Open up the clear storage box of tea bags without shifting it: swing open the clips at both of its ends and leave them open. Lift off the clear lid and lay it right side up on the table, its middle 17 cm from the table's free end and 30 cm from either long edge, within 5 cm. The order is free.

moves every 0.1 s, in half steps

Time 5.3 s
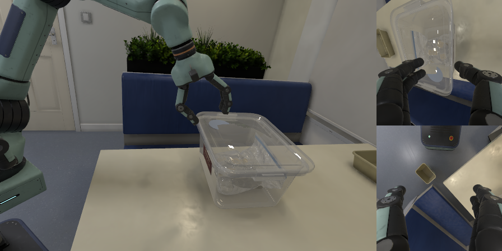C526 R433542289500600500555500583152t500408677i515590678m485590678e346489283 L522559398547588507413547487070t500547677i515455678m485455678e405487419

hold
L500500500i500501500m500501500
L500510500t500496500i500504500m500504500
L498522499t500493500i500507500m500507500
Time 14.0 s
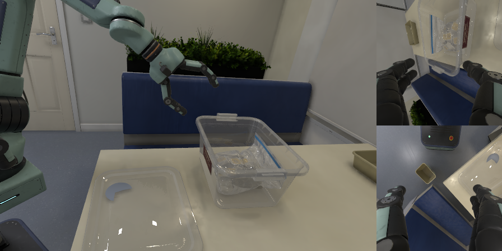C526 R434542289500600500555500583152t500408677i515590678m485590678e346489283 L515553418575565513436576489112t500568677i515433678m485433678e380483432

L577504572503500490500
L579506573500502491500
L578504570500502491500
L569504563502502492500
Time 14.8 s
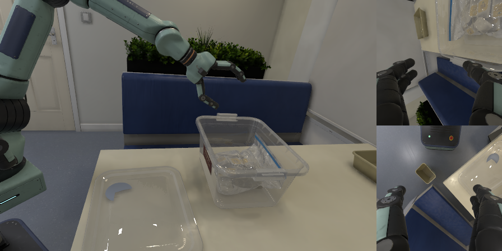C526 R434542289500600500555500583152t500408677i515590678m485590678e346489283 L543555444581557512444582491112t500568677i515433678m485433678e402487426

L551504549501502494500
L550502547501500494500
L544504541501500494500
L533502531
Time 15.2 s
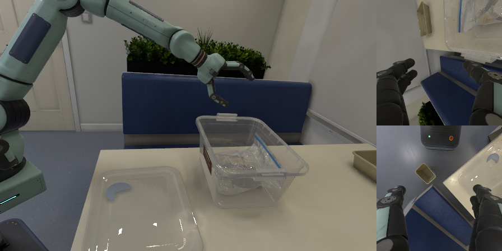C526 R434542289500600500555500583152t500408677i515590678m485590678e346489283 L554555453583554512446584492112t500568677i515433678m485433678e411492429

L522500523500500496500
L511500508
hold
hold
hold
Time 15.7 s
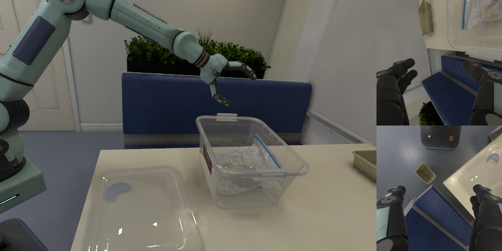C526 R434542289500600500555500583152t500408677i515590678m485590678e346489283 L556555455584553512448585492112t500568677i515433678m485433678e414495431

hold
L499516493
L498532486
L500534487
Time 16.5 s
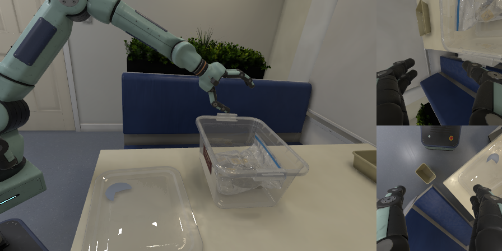C526 R433542289500600500555500583152t500408677i515590678m485590678e346489283 L556563454584553512448585492110t500566677i515433678m485433678e415495431

L500512509
L500512509t500503500
L500510509t500504499
L499494506
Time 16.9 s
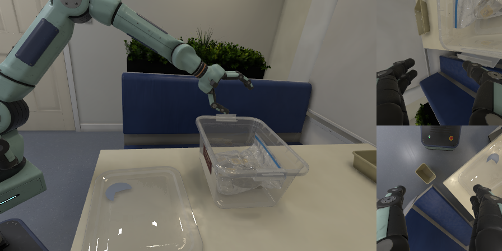C526 R434542289500600500555500583152t500408677i515590678m485590678e346489283 L555565456584553512447585492112t500568677i515433678m485433678e416496432

L498478504
L500470491
L503474477t500499501
L505488469
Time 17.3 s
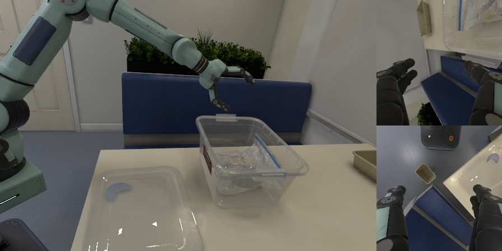C526 R434542289500600500555500583152t500408677i515590678m485590678e346489283 L556560453584553512448585492114t500569677i515433678m485433678e414495431

L504500471t500499500
L503510481
L501514494
L499514506
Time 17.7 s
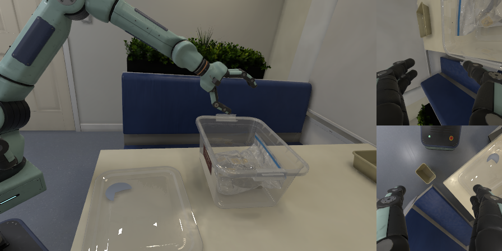C526 R434542289500600500555500583152t500408677i515590678m485590678e346489283 L556562450584553512448585492113t500568676i515433678m485433678e415494428

L498512512
L497512514
L497512514
L499514511
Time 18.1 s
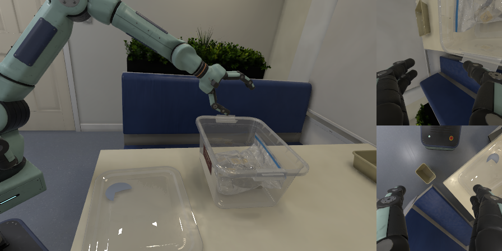C526 R434542289500600500555500583152t500408677i515590678m485590678e346489283 L556564453584553512448585492113t500568676i515433678m485433678e416495430

L499516506
L498518504
L499516502
L500510500
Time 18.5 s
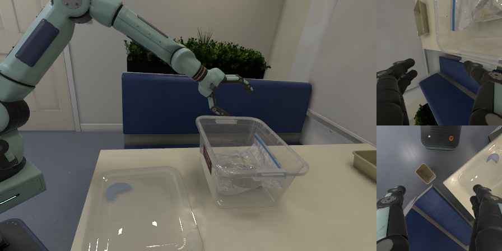C526 R434542289500600500555500583152t500408677i515590678m485590678e346489283 L556568454584553512448585492113t500568676i515433678m485433678e417496431

hold
hold
L499468502
L500438500
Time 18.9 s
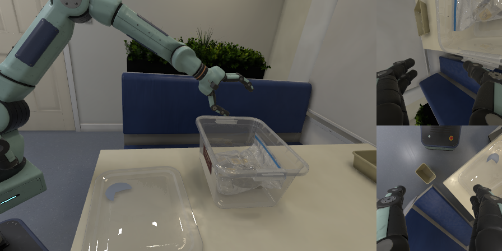C526 R434542289500600500555500583152t500408677i515590678m485590678e346489283 L556564454584553512448585492113t500568676i515433678m485433678e416496431

L502436474e484486487
L508458446e494488477
L511478431502500501500e502490470
L512488425e507492465
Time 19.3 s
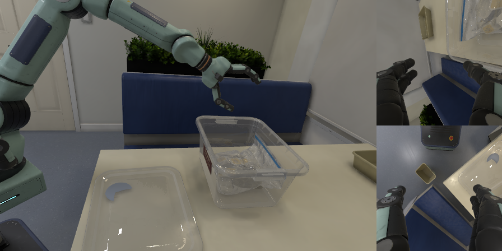C526 R434542289500600500555500583152t500408677i515590678m485590678e346489283 L557556442584553512447585493113t500568676i515433678m485433678e414493427

L510496420e511494463
L514498413e512496464
L515500406e515500463
L515498402e516500456
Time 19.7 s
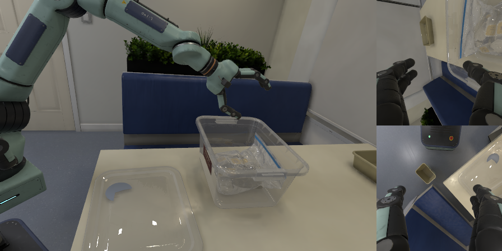C526 R434542289500600500555500583152t500408677i515590678m485590678e346489283 L560556423584553512447585493113t500568676i515433678m485433678e417493419

L514498399
L514498399
L516498400
L516500400
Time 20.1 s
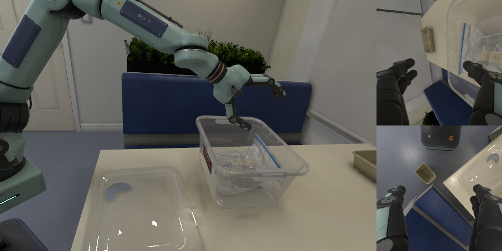C526 R434542289500600500555500583152t500408677i515590678m485590678e346488283 L563555404584553512447585493113t500568676i515433678m485433678e420493409

L514498399
L513498401
L513498401
L513500405
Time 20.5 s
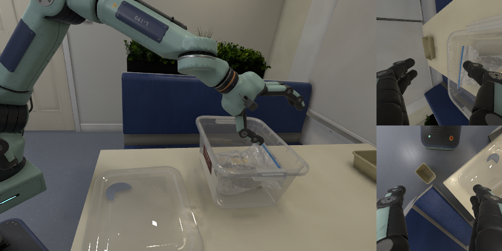C526 R434542289500600500555500583152t500408677i515590678m485590678e346488283 L566555380584553513447585493113t500568676i515433678m485433678e425496397

L513500414
L510498433
L507498452
L504498475
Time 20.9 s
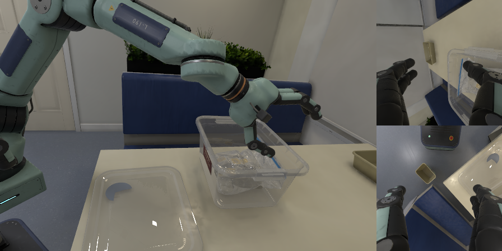C526 R434542289500600500555500583152t500408677i515590678m485590678e346488283 L568555367584553513447585493113t500568676i515433678m485433678e429499389

hold
hold
hold
L504510484
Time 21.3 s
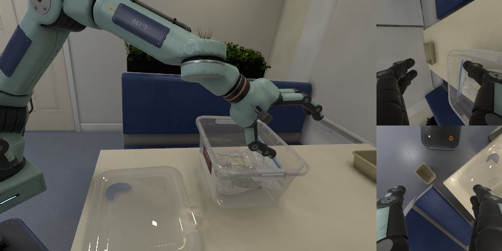C526 R434542289500600500555500583152t500408677i515590678m485590678e346488283 L569555366584553513447585493113t500568676i515433678m485433678e429500388

L508520468498500499500
L511526461
L510522467
L505522478
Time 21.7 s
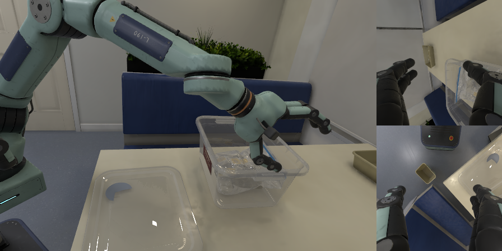C526 R434542289500600500555500583152t500408677i515590678m485590678e346488283 L571560358584553512448585492113t500568676i515433678m485433678e432503383

L500520491
L500516496
L501510494
L502510492
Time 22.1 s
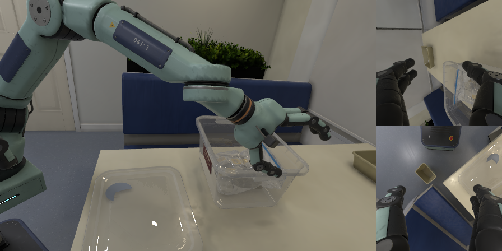C526 R433542289500600500555500583152t500408677i515590678m485590678e346488283 L571563357584553512448585492111t500566676i515433678m485433678e433504381

L503512490
L503512490t500503500
L503508490
L500492491
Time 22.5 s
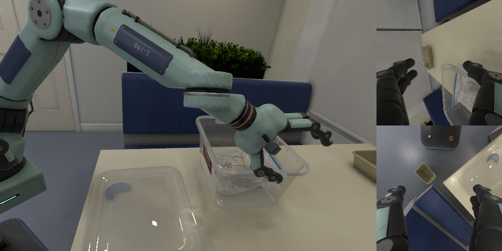C526 R434542289500600500555500583152t500408677i515590678m485590678e346488283 L571565355584553512448585492113t500568676i515433678m485433678e433506380

L500478496
L497472510
L496476525t500499500
L495488531
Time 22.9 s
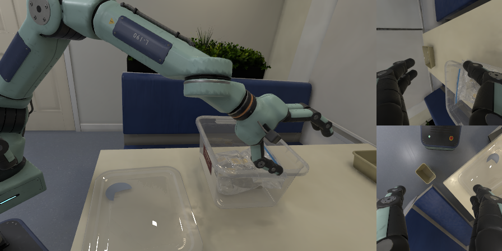C526 R434542289500600500555500583152t500408677i515590678m485590678e346488283 L571560358584553512448585492113t500568676i515433678m485433678e432504382

L496500529
L497512519
L499514506
L501512494
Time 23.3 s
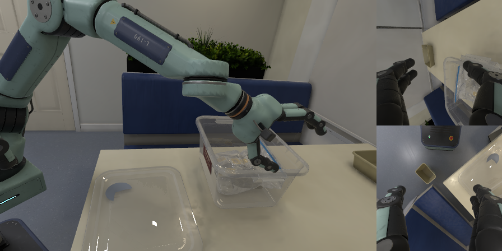C526 R434542289500600500555500583152t500408677i515590678m485590678e346488283 L570562361584553512448585492112t500568676i515433678m485433678e431503384

L502510488
L503512486t500501500
L502512488
L501514489
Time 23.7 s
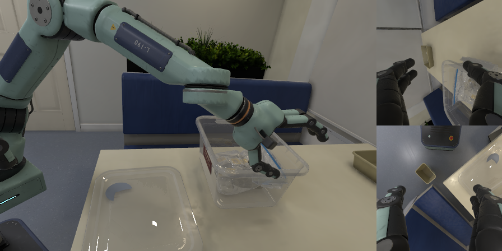C526 R434542289500600500555500583152t500408677i515590678m485590678e346488283 L571564359584553512448585492112t500568676i515433678m485433678e433504381

L500514491
L500518496
L501518498
L500512500
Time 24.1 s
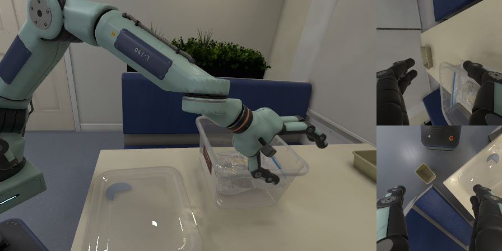C526 R434542289500600500555500583152t500408677i515590678m485590678e346488283 L571568357584553512448585492112t500568676i515433678m485433678e433505380

hold
hold
L500468500
L496436498
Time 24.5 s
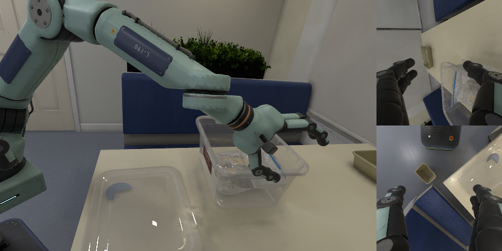C526 R434542289500600500555500583152t500408677i515590678m485590678e346488283 L571564357584553512448585492113t500568676i515433678m485433678e433505380

L476424503
L452434511
L431456520
L417478524e437448548
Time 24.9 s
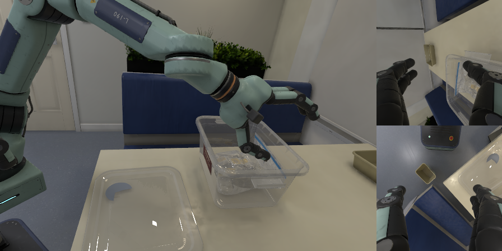C526 R433542289500600500555500583152t500408677i515590678m485590678e346488283 L559552360584553512448585492113t500568676i515433678m485433678e424496386

L410490525
L410492525
L413492524
L420492524
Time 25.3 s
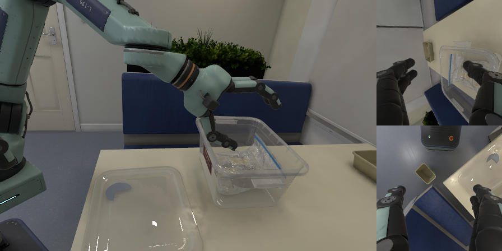C526 R433542289500600500555500583152t500408677i515590678m485590678e346489283 L542550365584552512448585492113t500568676i515433678m485433678e410487398

L433494519
L450496514
L474498507
L492500503
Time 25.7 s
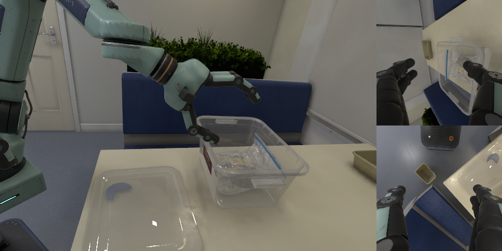C526 R433542289500600500555500583152t500408677i515590678m485590678e346489283 L531549368584553512448585492113t500568676i515433678m485433678e403484406

hold
hold
hold
hold
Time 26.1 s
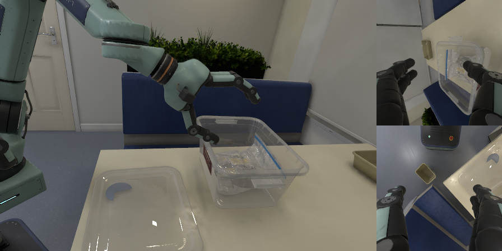C526 R434542289500600500555500583152t500408677i515590678m485590678e346489283 L531549368584553512448585492113t500568676i515433678m485433678e403484406

hold
hold
hold
hold
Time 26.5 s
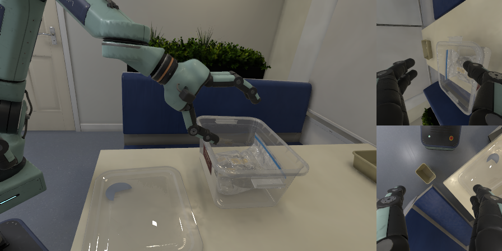C526 R433542289500600500555500583152t500408677i515590678m485590678e346489283 L531549368584553512448585492113t500568676i515433678m485433678e403484406

done
